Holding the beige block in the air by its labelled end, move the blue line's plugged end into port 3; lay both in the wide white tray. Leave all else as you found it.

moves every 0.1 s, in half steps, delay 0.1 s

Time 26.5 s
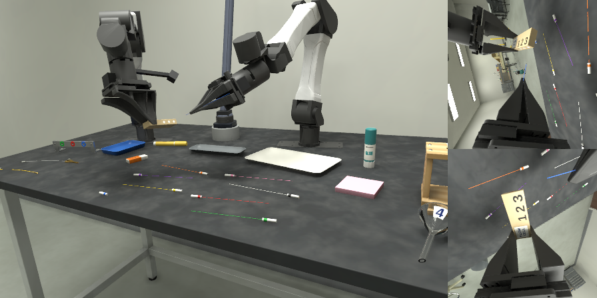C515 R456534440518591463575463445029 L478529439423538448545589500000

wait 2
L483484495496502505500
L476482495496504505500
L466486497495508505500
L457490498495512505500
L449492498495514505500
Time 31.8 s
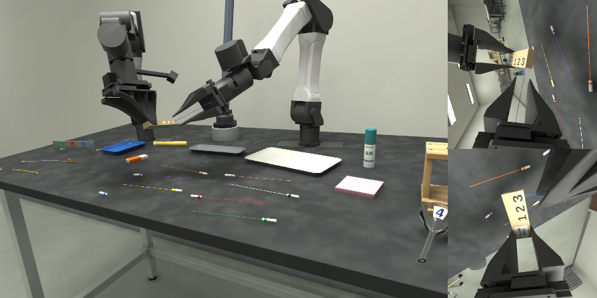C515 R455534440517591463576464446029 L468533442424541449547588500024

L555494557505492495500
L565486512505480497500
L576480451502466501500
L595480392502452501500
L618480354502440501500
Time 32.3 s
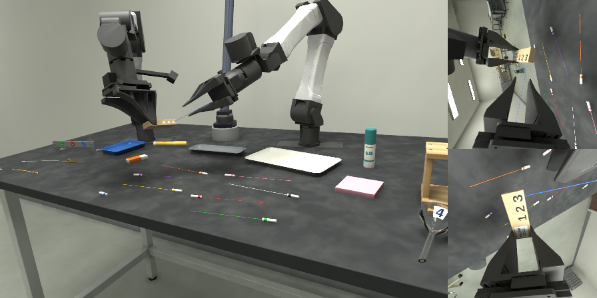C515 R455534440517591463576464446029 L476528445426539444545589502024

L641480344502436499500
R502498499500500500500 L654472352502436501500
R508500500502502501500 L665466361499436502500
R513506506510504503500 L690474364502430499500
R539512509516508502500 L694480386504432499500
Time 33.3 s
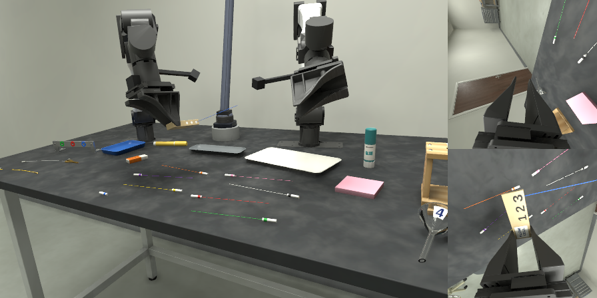C515 R473536440518594470574467441029 L538525400487541409531588535024

R647550554532524511500 L675464483497448503500
R641550560530526512500 L643466494497456503500
R625556566527526514500 L593470501497470503500
R608560568525524515500 L555472503
R588566570522524517500 L529472502
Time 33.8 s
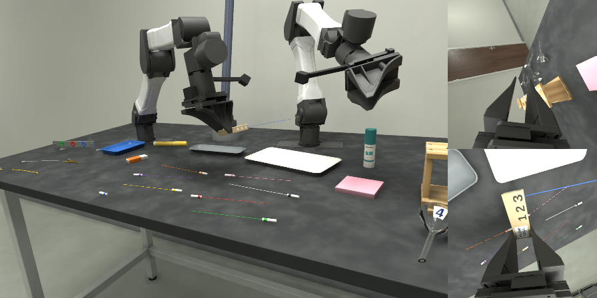C515 R503543448516597482571476433029 L567523396513541410520588543024

R577566567518522517500
R567566566516520517500
R558560560512518516500
R545550546
R532538534
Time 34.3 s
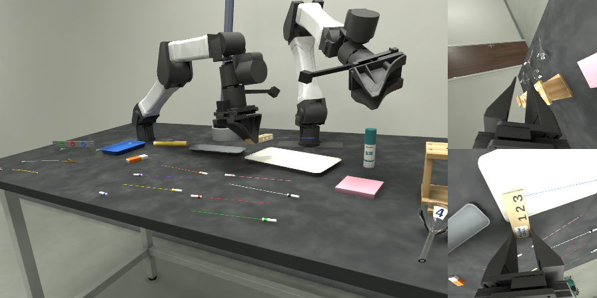C515 R519552460509599490567487427029 L568523396515541410519588543024

R516526517
hold
hold
R494520498
hold
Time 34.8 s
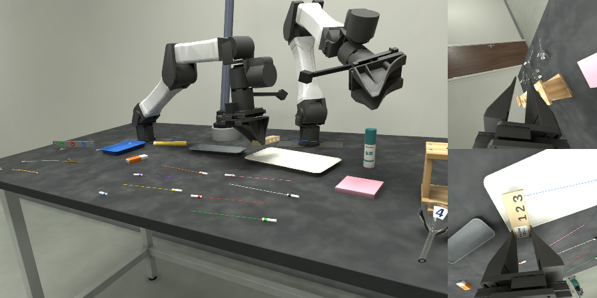C515 R523554464507599491565488425029 L568523396515541410519588543024

R494520498502504507500
hold
hold
R499532498500498508500
R503542497496492507500
R509554498495486509500
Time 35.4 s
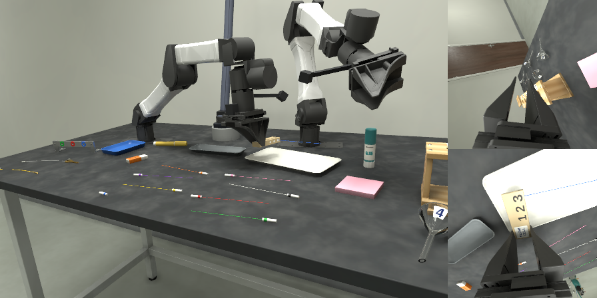C515 R523555464507599491565489425029 L568523396515541410519588543024

R512566501495484511500
R513572504497484512500
R513574506499486510500
R508566502
R502554499498492506500
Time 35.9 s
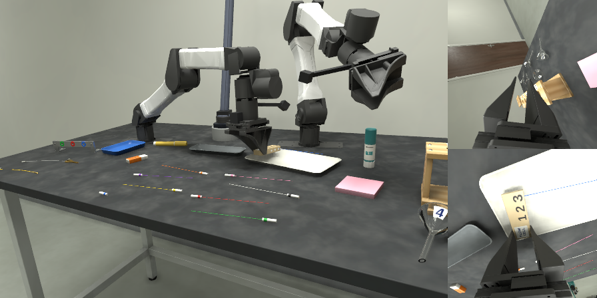C515 R524562465503600491570491429029 L568523396515541410519588543024

R501546496498494506500
R501540496
hold
R499538496498496506513
hold
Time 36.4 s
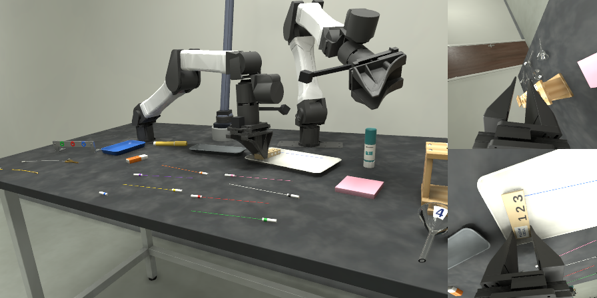C515 R525564465503600492571492430033 L568523396515541410519588543024

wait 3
L508474502496496501500
hold
hold
R498494501498500501500
R498458506499502498500
R497434512499504496500
R493412519498504493500
R483384522497502489500
R474362528494502486500
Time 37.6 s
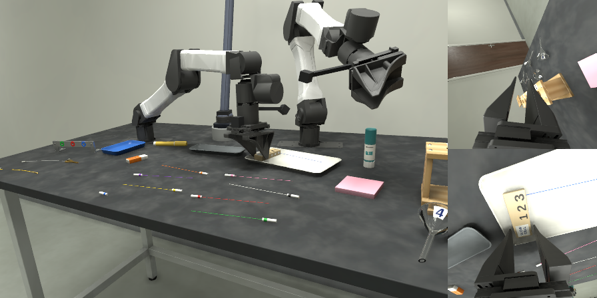C515 R524563466503600492571493430042 L568522396515541410519588543024

R463344537494500486500
R455344543494498486500
R458370544495498488500
R461404543500498492500
R469444535
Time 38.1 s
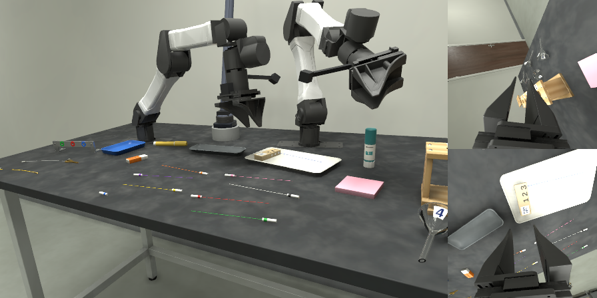C515 R519540469511598485569482430042 L568522396515541410519588543024

hold
R486488521
hold
hold
hold
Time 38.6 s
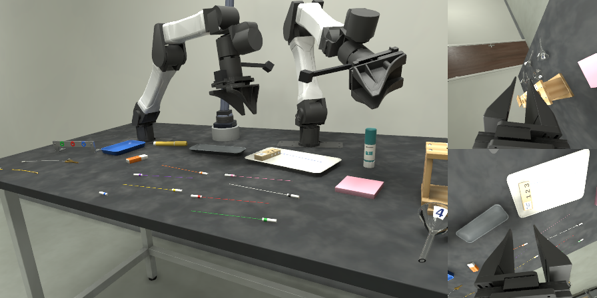C515 R517534471512598485569481430042 L568522396515541410519588543024

hold
hold
hold
hold
hold
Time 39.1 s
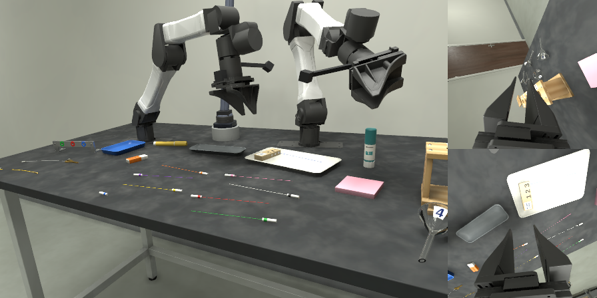C515 R517534471512598485569481430042 L568522396515541410519588543024

hold
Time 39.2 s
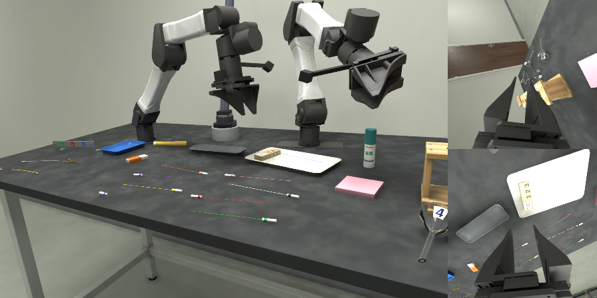C515 R517534471512598485569481430042 L568522396515541410519588543024

hold
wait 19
L508478502
done
